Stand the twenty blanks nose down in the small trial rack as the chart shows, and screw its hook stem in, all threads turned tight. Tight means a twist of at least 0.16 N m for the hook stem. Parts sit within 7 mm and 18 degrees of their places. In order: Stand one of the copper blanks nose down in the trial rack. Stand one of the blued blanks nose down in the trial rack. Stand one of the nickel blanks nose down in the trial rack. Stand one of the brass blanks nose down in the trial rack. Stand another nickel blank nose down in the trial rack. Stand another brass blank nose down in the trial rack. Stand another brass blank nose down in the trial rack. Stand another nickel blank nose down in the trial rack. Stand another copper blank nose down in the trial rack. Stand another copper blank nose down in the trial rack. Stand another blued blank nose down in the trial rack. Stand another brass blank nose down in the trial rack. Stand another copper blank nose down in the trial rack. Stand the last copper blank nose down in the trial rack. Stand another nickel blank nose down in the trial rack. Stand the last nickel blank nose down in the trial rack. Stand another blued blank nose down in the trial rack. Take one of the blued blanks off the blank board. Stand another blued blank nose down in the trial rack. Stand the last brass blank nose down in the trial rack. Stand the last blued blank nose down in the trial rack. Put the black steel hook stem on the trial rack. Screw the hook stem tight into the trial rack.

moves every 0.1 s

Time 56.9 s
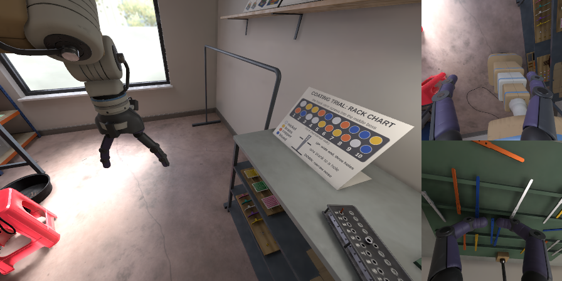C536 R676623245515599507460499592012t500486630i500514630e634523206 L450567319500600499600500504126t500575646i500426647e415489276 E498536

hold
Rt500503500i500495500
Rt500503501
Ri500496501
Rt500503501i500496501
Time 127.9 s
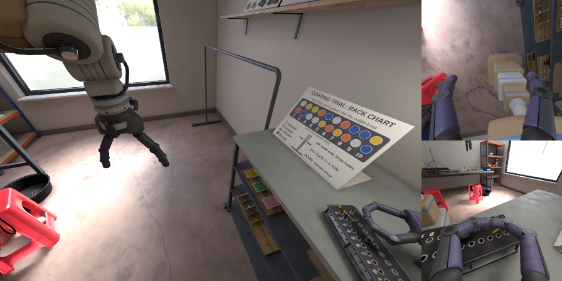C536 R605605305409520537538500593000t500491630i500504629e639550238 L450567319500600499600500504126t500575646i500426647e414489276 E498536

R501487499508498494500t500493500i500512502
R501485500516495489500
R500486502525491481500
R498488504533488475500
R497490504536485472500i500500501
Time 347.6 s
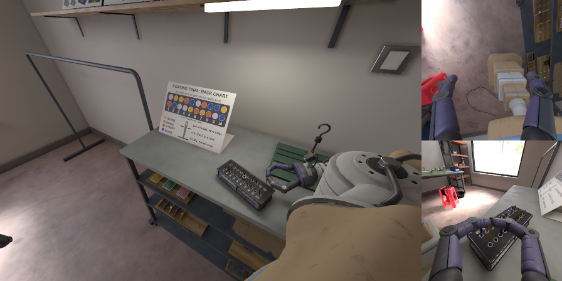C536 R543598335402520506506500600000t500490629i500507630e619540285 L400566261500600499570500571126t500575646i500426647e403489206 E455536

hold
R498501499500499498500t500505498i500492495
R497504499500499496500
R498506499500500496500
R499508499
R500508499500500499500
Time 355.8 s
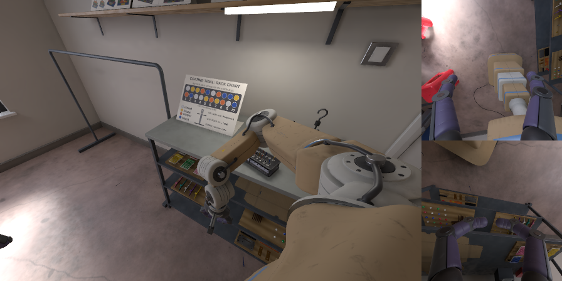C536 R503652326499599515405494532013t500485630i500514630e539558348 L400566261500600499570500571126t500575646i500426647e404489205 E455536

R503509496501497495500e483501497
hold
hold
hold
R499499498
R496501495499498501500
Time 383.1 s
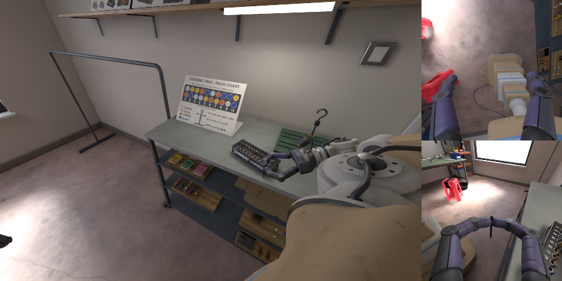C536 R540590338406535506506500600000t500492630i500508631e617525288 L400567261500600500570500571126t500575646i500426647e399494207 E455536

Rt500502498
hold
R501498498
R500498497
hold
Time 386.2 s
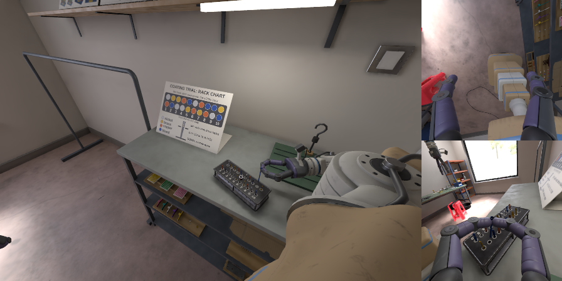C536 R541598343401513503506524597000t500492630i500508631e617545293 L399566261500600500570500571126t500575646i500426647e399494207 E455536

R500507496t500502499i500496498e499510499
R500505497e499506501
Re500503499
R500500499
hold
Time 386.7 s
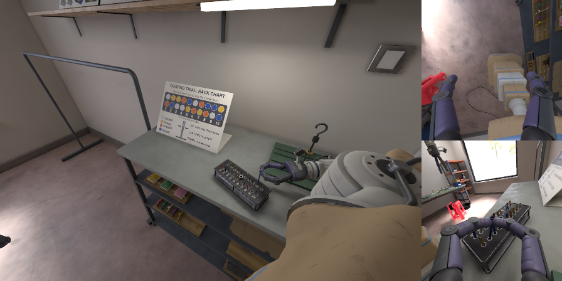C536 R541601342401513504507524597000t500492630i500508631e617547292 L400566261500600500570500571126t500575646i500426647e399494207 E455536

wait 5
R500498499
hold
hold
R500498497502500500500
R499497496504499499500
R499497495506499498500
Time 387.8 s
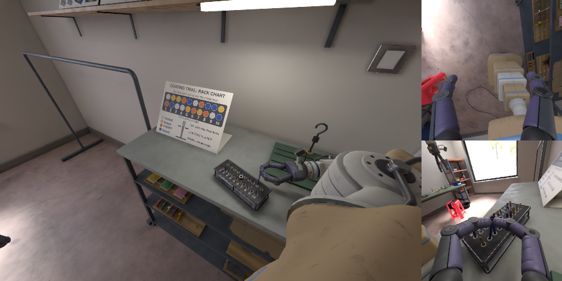C536 R540600342401514504507522597000t500492630i500508631e617546292 L400566261500600500570500571126t500575646i500426647e399494207 E455536

R498497495508499497500
R498497494509499497500
R498497494509499497500
R498496494509499498500
R499496494508499498500
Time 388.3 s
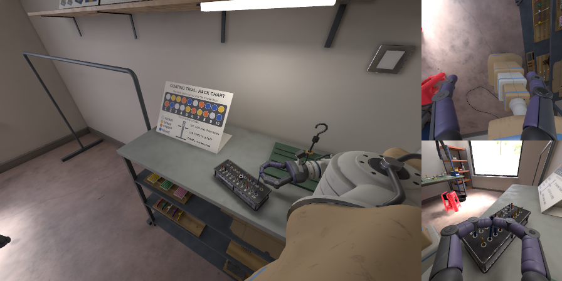C536 R539599339402518504505505600000t500492630i500508631e618542291 L400566261500600500570500571126t500575646i500426647e399494207 E455536

R499497495507499498500
R499498497505499498500
hold
R500498498501500500500
hold
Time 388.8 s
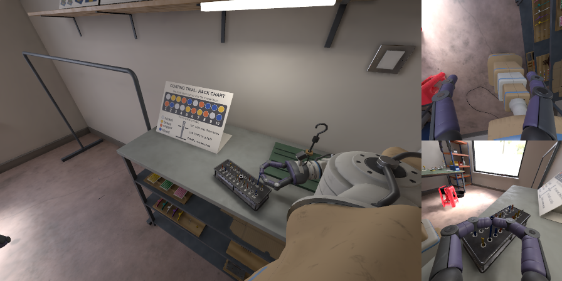C536 R539599338402520505504498600000t500492630i500508631e618540291 L400566261500600500570500571126t500575646i500426647e399494207 E455536

hold
hold
R500500498
R500501498
R500503498501500499500
R500504498i500495497
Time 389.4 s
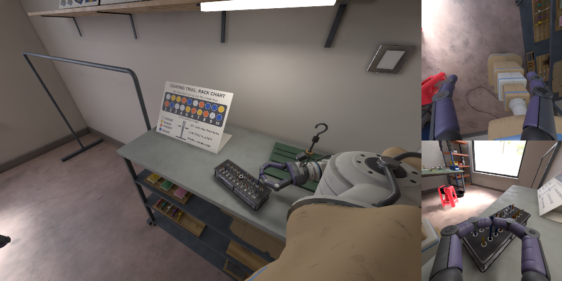C536 R539600338402520505504497600000t500492630i500508631e618540291 L400566261500600500570500571126t500575646i500426647e399494207 E455536

R500506499
R500507499
R500508499
R500508499
R500507498
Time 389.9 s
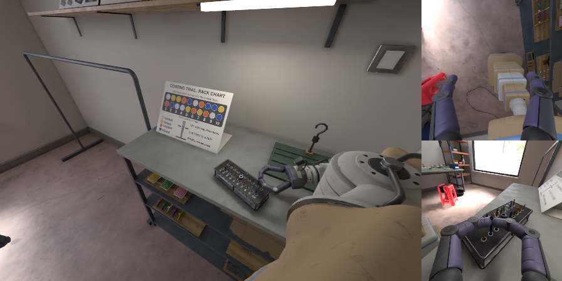C536 R539605338402520505504497600000t500491630i500508631e617543293 L400566261500600500570500571126t500575646i500426647e399494207 E455536

R500504499
R500502499
hold
hold
hold
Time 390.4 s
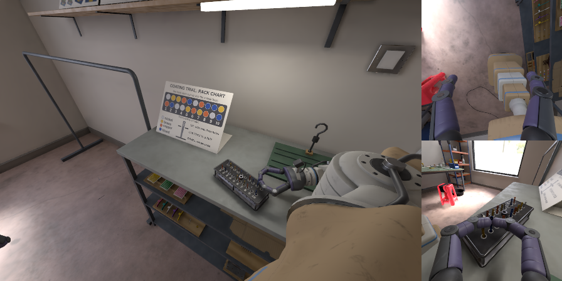C536 R539607338402521505504497600000t500491630i500508631e617544294 L400566261500600500570500571126t500575646i500426647e399494207 E455536

Rt500501500i500498499
Rt500501500i500499500
Rt500498500i500502500
Rt500495500i500505500
Rt500493500i500507500
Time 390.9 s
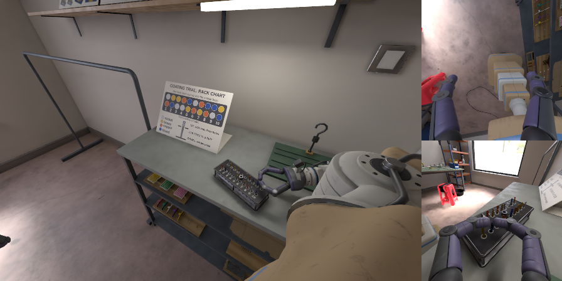C536 R539607338402521505504497600006t500488630i500511631e617544294 L400566261500600500570500571126t500575646i500426647e399494207 E455536

hold
Rt500498500
hold
R501497499
R502495499
R503490498
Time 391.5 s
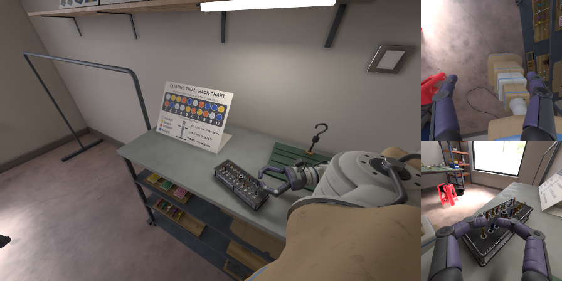C536 R540606338402521505504497600013t500485630i500515631e617544293 L400566261500600500570500571126t500575646i500426647e399494207 E455536

R505484498
R509479498
R511477498
R511479498
R508484498
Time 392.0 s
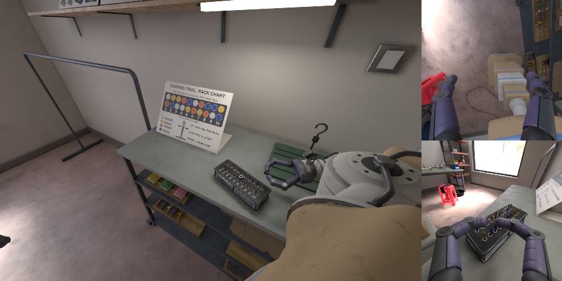C536 R544597338402521505505497600013t500485630i500515631e618537288 L400566261500600500570500571126t500575646i500426647e399494207 E455536

R505489498
hold
hold
R500499499
hold
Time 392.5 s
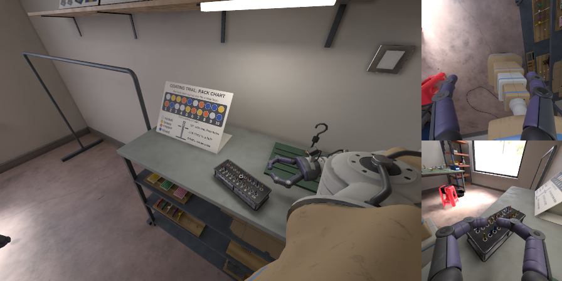C536 R545594338402521505504497600013t500485630i500515631e618536287 L400566261500600500570500571126t500575646i500426647e399494207 E455536

Rt500498502i500502502
Rt500486511i500514511
Rt500464517i500536517
Rt500453513i500548513
Rt500461504i500543504
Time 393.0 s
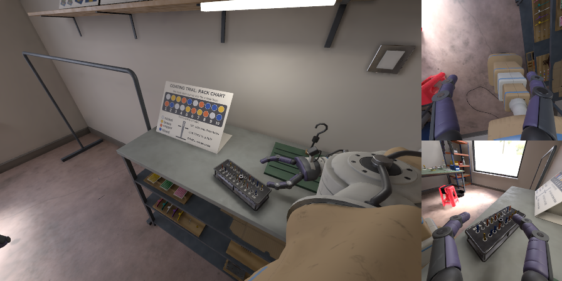C536 R545594338402521505504497600096t500443648i500556649e619536287 L400566261500600500570500571126t500575646i500426647e399494207 E455536

Rt500477498i500526498
Rt500488498i500512498
hold
hold
hold
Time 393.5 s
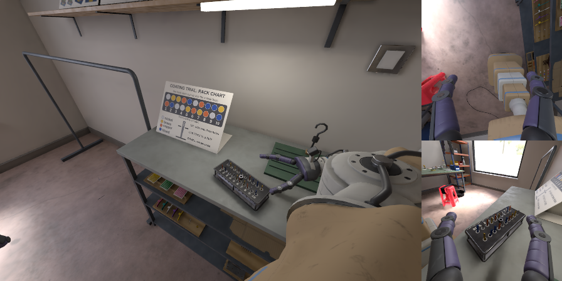C536 R545594338402521505504497600126t500425646i500574647e619536287 L400566261500600500570500571126t500575646i500426647e399494207 E455536

R505498504500500497500t500513500i500488500
R511498510500500492500
R520498520500500485500t500510499i500490499
R528498529499500478500t500507499i500490499
R534499535499500473500t500506500i500489500
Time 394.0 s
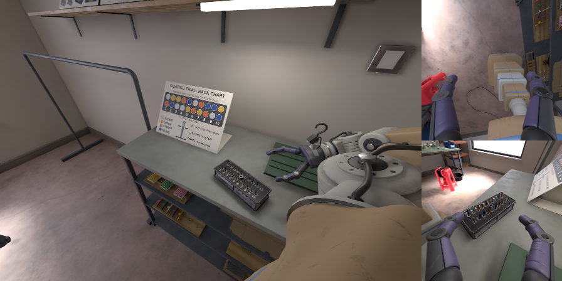C536 R556595348411545504503497600100t500441646i500557647e616527292 L400566261500600500570500571126t500575646i500426647e399494207 E455536

R537498539499500471500t500506500i500488500
R538498541499500470500t500506500i500488500
R537498540499500471500t500507500i500488500
R537499540499500470500t500507500i500488500
R538499540499500470500t500508500i500488500
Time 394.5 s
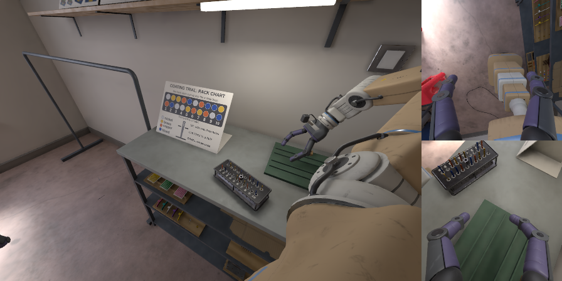C536 R577596370446584502501498600071t500451646i500539647e604510311 L400566261500600500570500571126t500575646i500426647e399494207 E455536

R537499540499500470500t500508500i500495500
R537499540499500469500t500508500i500495500
R535501537499499471500t500508500
R533501533500499475500t500501500
R530501523500500482500t500504500i500491499
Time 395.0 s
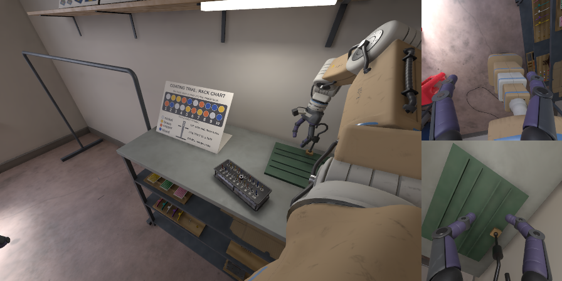C536 R596597390492600500499500600055t500461646i500533647e582508332 L400566261500600500570500571126t500575646i500426647e399494206 E455536

R528501513501500488500t500505500i500499500
R520501505501500494500
R512500500t500501500i500501500
R506499499t500502500i500501500
Ri500501500
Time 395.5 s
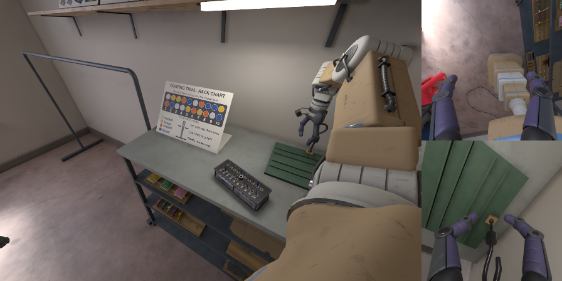C536 R604598393499600500500500600048t500466646i500531646e579513336 L400566261500600500570500571126t500575646i500426647e399494206 E455536

hold
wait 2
R501498497
hold
R500498497
hold
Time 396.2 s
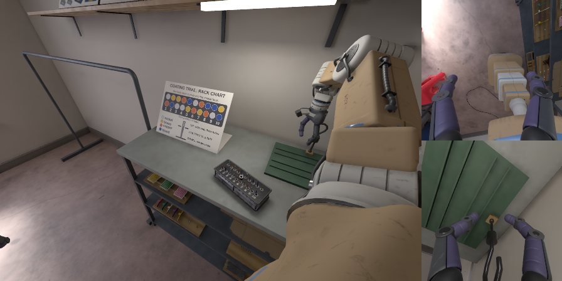C536 R604598392499600500500500600048t500467646i500532646e579513336 L400566261500600500570500571126t500575646i500426647e399494206 E455536

hold
hold
R503498498
R506498498
R511498499
R515498499
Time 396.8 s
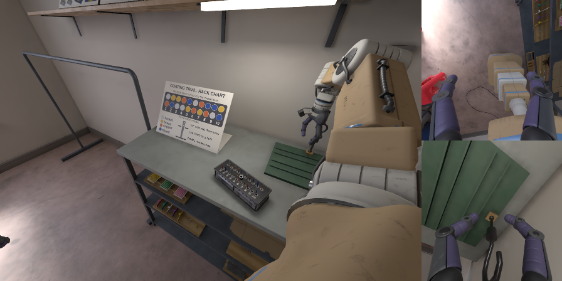C536 R608598393500600500500500600048t500467646i500532646e580514337 L400566261500600500570500571126t500575646i500426647e399494206 E455536

R517498499500500499500
R517498499
R517498499
R515499498
R511498498
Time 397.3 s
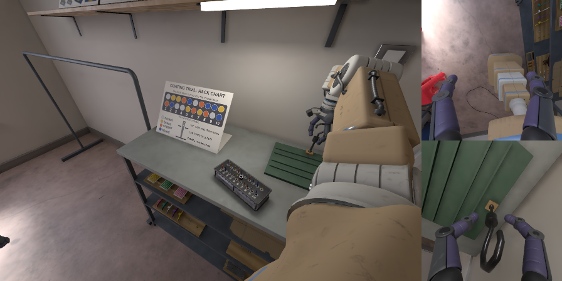C536 R616598393500600500500500600048t500467646i500532646e582521338 L400566261500600500570500571126t500575646i500426647e399494206 E455536

R508498498
hold
R501498498
R500498498
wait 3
Rt500505500i500495500
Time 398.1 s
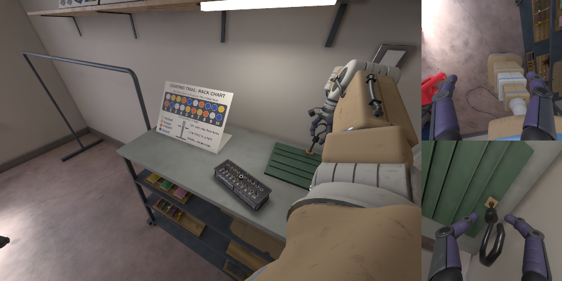C536 R618598393500600500500500600048t500467646i500532646e583523338 L400566261500600500570500571126t500575646i500426647e399494206 E455536

hold
Rt500505500i500495500
Rt500505500i500495500
Rt500505500i500495500
Rt500505500i500495500
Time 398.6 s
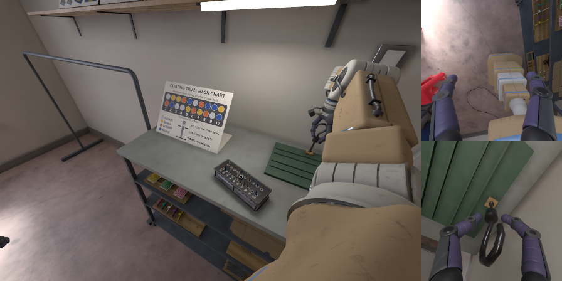C536 R618598393500600500500500600032t500475646i500525646e583523338 L400566261500600500570500571126t500575646i500426647e399494206 E455536

Rt500505500i500495500
Rt500505500i500495500
Rt500505500i500495500
Rt500505500i500495500
Rt500503499i500496499
Rt500507497i500489496
Rt500512495i500482492
Rt500513494i500480491
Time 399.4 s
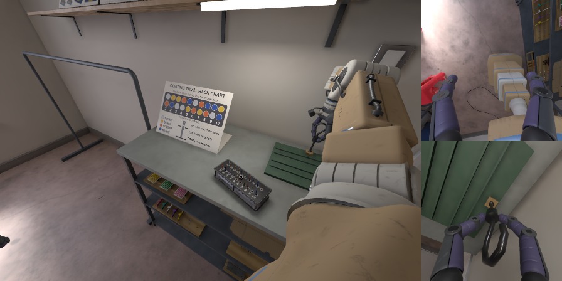C536 R618598393500600500500500600019t500482646i500518646e583523338 L400566261500600500570500571126t500575646i500426647e399494206 E455536

R499497498t500514494i500479491
R499494498t500514494
R500490498
R500485497t500515494i500478491
R498482496500495500500
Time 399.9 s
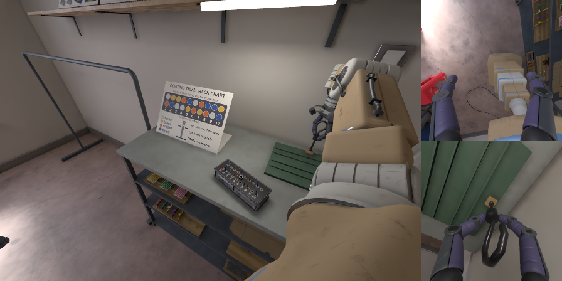C536 R618595393500600500500500600018t500483646i500518646e582522338 L400566261500600500570500571126t500575646i500426647e399494206 E455536

R497480496500487500500
R494482495500475500500
R490487493500461500500
R486492491500451500500
R484495489500446500500
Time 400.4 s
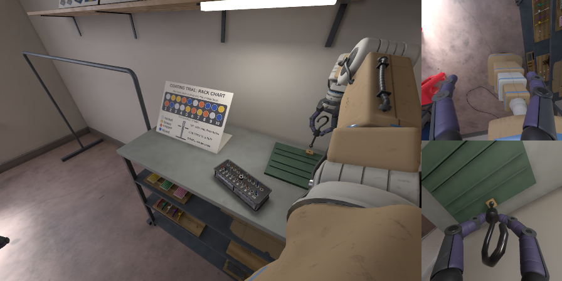C536 R614589391500600500447500585018t500483646i500518646e581511335 L400566261500600500570500571126t500575646i500426647e399494206 E455536

R481496488500445500500
R479495488500444500500
R477495487500443500500e481480499
R476495486499444500500e477483501
R474495485499444500500e475484501
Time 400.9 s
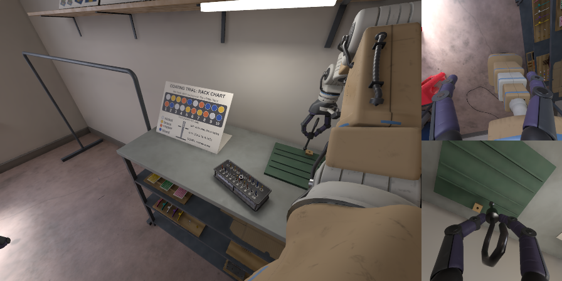C536 R603588386501600500400501497018t500483646i500518646e572499332 L400566261500600500570500571126t500575646i500426647e399494206 E455536

R473495485500444500500e473486500
R472494484500445500500
R469494483499443500500
R473495486499452501500e482487494
R481496489499466501500e504485485
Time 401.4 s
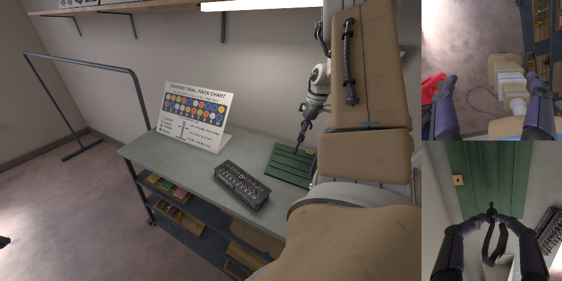C536 R588587378501600500449501414018t500483646i500518646e558491330 L400567261500600500570500571126t500575646i500426647e399494206 E455536

R487496491500477501500e515486483
R489496492500480500500e513490486
R489496493500481499500e510494490
R487497493500481499500e508496492
R481496490500472500500e510495489
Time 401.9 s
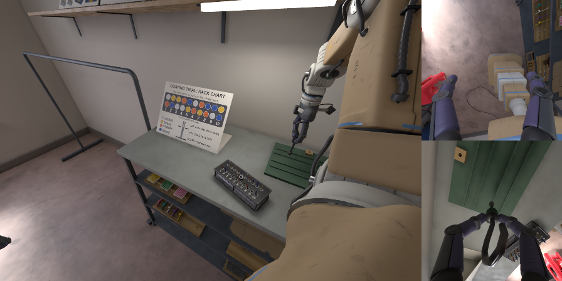C536 R581586375500600500486500401018t500483646i500518646e564485322 L400567261500600500570500571126t500575646i500426647e399494207 E455536

R472495485499457500500e513494486
R466494481499446500500e513494486
R463493479500443500500e510495488
R463494480500443500500e509497491
R462494480500443500500e513503495
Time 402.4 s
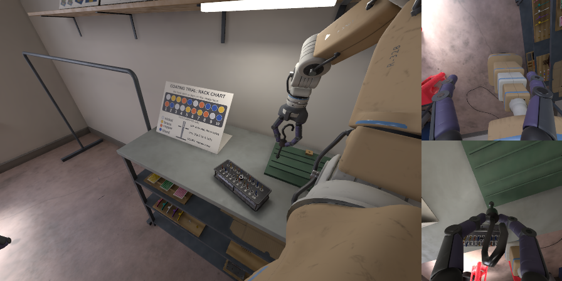C536 R564584366500600501571500430018t500483646i500518646e571482315 L400567261500600500570500571126t500575646i500426647e399494207 E455536

R462494480499444500500e517509500
R462494479499444500500e518514507
R462494479499444500500e516518513
R462494479499444500500e510520519
R462494480500444500500e498511516
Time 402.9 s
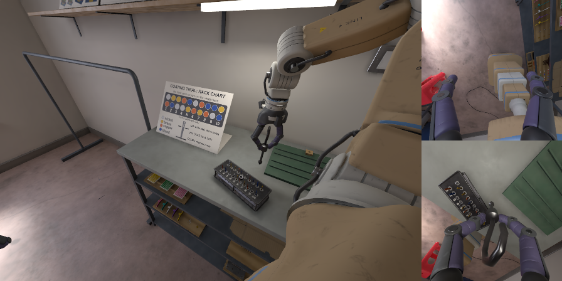C536 R543582355501600500596499526018t500483646i500518646e580489318 L400566261500600500570500571126t500575646i500426647e399494207 E455536

R462494480500443500500e488504514
R466497482499450500500e483499511
R471501484499458500500e482498510
R481506489499471501500e489505512
R491511494499485501500e496510513
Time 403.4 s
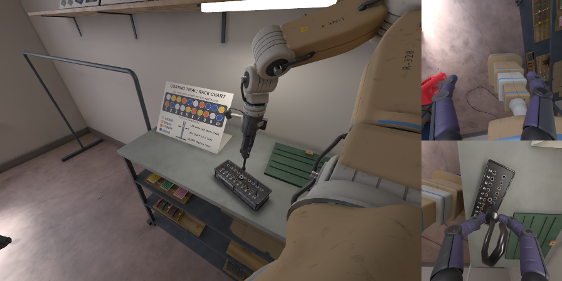C536 R527582347501600500545499589018t500483646i500518646e573490324 L400567261500600500570500571126t500575646i500426647e400494207 E455536

R497512497500494501500
R499508498
R499503498
R500500498
R500499498
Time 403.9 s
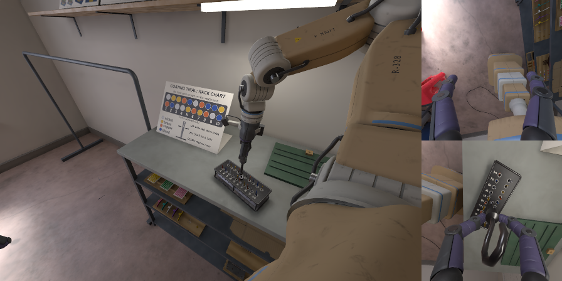C536 R526587347500600500540500592018t500483646i500518646e573493326 L400566261500600500570500571126t500575646i500426647e400494207 E455536

hold
hold
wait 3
R501499498
R502500498
R502501498
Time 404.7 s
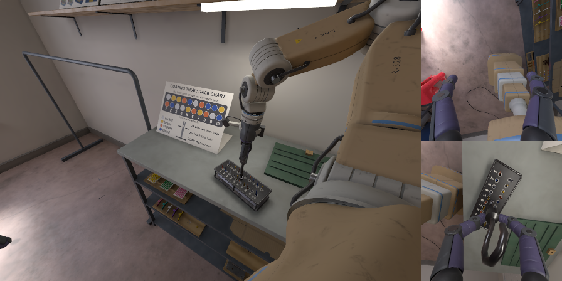C536 R527587347500600500540500592018t500483646i500518646e573493326 L400566261500600500570500571126t500575646i500426647e400494207 E455536

R502502499
R501503499
R501503498
R501502498
R500501498
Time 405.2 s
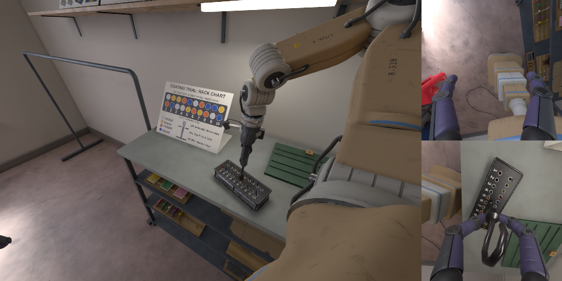C536 R527590347500600500540500592018t500483646i500518646e573494327 L400566261500600500570500571126t500575646i500426647e399494207 E455536

hold
R500498499
hold
hold
R499498500500507500500
R498498500500517500500
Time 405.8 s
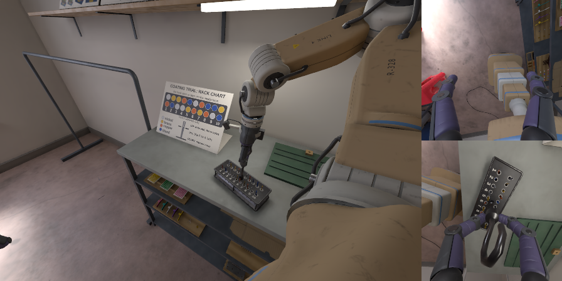C536 R527590347500600500547500588018t500483646i500517646e573495328 L400566261500600500570500571126t500575646i500426647e399494207 E455536

R498498500500533500500
R498498500500546501500t500515494i500480492
R498498500501553501500
R499498500501554500500
R499499501500555500500
